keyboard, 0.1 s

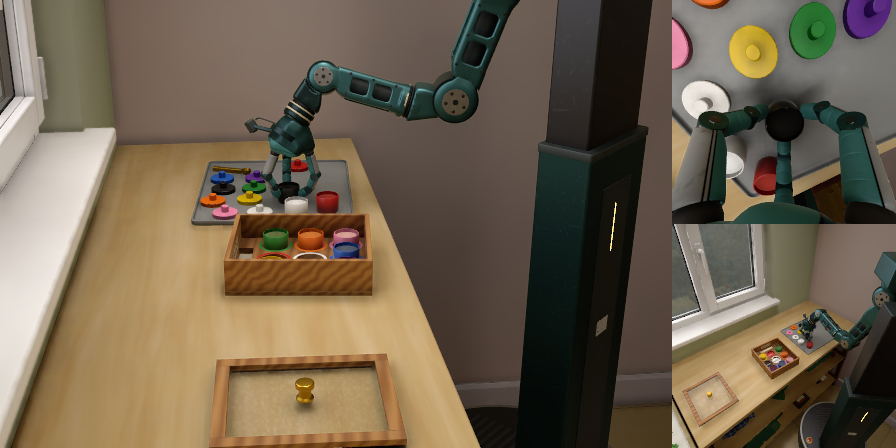R -99 674 1875, -8 98 17, 78 -5 62, 43, tips 0 -29 152, 26 15 152, -26 15 152. Base. Camera 710, 0 37 93, 100 0 0

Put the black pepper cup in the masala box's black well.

> x16 thumb 0 1 0
